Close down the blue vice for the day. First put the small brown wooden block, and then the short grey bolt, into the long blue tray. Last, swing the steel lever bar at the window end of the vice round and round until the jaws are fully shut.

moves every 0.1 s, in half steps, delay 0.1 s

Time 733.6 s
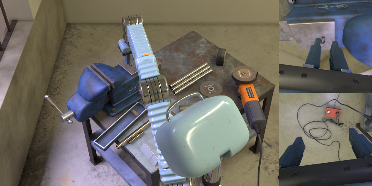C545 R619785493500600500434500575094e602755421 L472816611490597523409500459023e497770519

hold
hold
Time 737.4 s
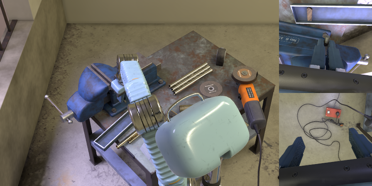C545 R619785493500600500434500575094e602756421 L464828565482596520425500434010e492750478

L498582497500492500500
L499562498500494500500
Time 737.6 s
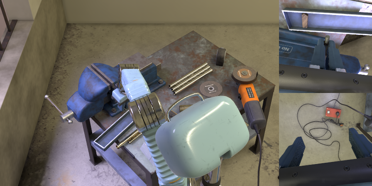C545 R619785493500600500434500575094e602756421 L464839564482597519427499431010e492751481

L501544497502494499500
L501522497
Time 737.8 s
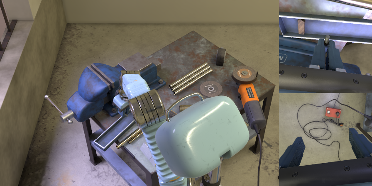C545 R619785493500600500434500575094e602756421 L464846564481597518429499430010e493752485

hold
L500496500
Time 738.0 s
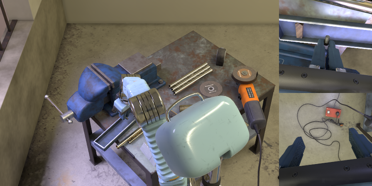C545 R619785493500600500434500575094e602756421 L464850564481596518430500429010e493752486

hold
hold
L500514500
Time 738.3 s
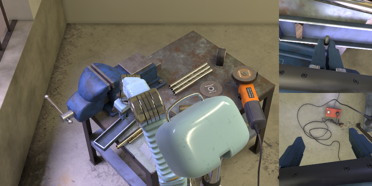C545 R619785493500600500434500575094e602756421 L464850564481596518430500429010e493752486

L499534498
L501540497
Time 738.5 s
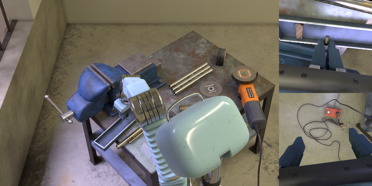C545 R619785493500600500434500575094e602756421 L464851564481596518430500429010e493752487

L502530499500498500500
L502516499
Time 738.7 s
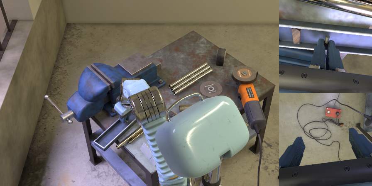C545 R619785493500600500434500575094e602756421 L464856564481597518430500429010e493753489

hold
hold
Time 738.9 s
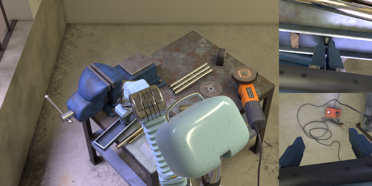C545 R619785493500600500434500575094e602756421 L464858564481597518431500428010e493754491

hold
L499496498500500500510
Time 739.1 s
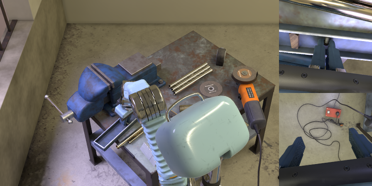C545 R619785493500600500434500575094e602756421 L464858564481597518431500428010e493754491

L499496498500500500508
hold
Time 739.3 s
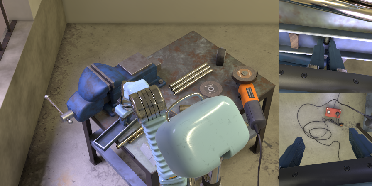C545 R619785493500600500434500575094e602756421 L464858564481597518431500428019e493754491

hold
L500484500
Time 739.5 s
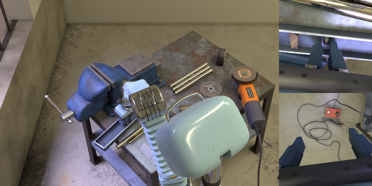C545 R619785493500600500434500575094e602756421 L464858564481597518431500428018e493754491

L500460500502500499500
L491440494505500497500
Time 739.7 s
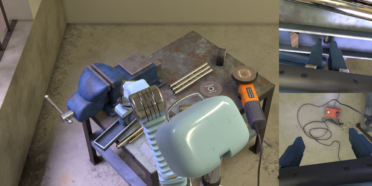C545 R619785493500600500434500575094e602756421 L464855564481597518431500428018e493753489

L477432486509500492500
L461446474515500486500
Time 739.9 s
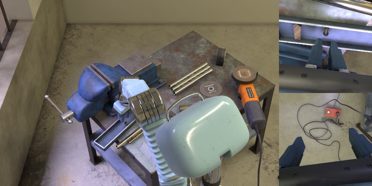C545 R619785493500600500434500575094e602756421 L462848563483596521431504428018e492752484

L449470466523500479500
L438488460529500475500
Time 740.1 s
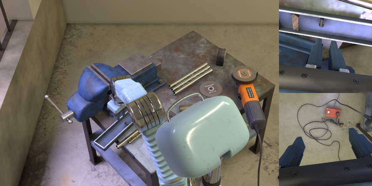C545 R619785493500600500434500575094e602756421 L458845560488596526431511428018e492751481

L429496456531498474500
L423496453531498474500
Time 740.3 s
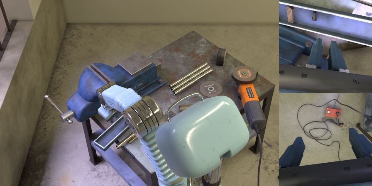C545 R619785493500600500434500575094e602756421 L452845556497593536433525430018e490751476

L424496452530500472500e463512485
L425494454531500474500e455518492
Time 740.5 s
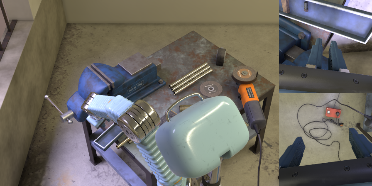C545 R619785493500600500434500575094e602756421 L444845552506589546437539433018e486751472

L428494459530500477500e434526472
L430498465529498475500e409542443
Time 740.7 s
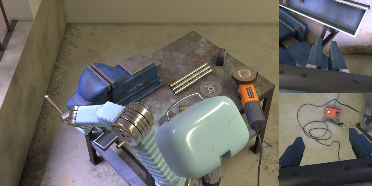C545 R619785493500600500434500575094e602756421 L437844547513582555440551438018e482753471

L434508472528498473500e394560429
L435518486528498473500e389580432
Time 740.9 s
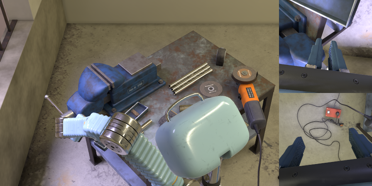C545 R619785493500600500434500575094e602756421 L430844544521574564446563444018e473757466

L431530502529500475500e387598445
L428544520531498474500e388618465
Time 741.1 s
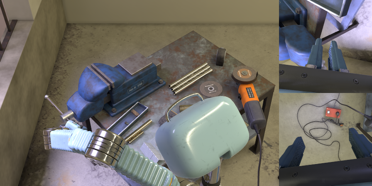C545 R619785493500600500434500575094e602756421 L423847543527565571453573451018e462765458

L433556540529498475500e394632487
L441560557528498473500e405642506
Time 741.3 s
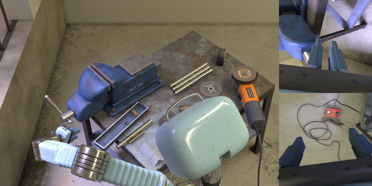C545 R619785493500600500434500575094e602756421 L415852546533554578460583460018e450777454

L447554567529498475500e423642523
L450542572528496476500
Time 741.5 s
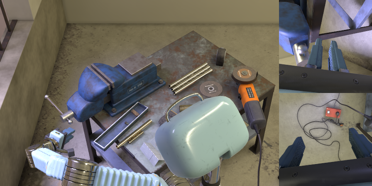C545 R618785493500600500434500575094e602756421 L409859553538542582469590469018e440791455

L451524581525496480500
L452500587520498483500
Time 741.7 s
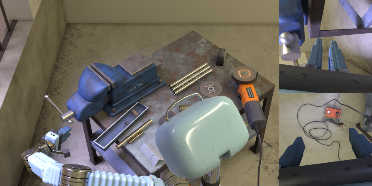C545 R618785493500600500434500575094e602755421 L404864560540531586477595477018e433806459

L457480587518498487500
L465466577514496489500
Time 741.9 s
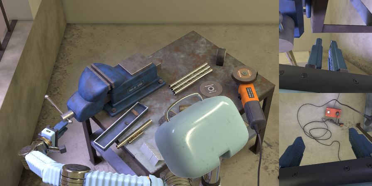C545 R618785493500600500434500575094e602755421 L400864570542523588482597484018e430817466

L472464562511496491500
L480470540
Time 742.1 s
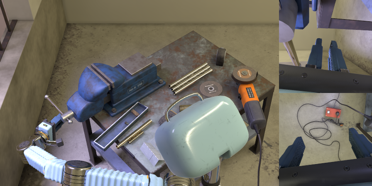C545 R619785493500600500434500575094e603755421 L396861579542516589487598488018e431827478

L488480519503498498500
hold
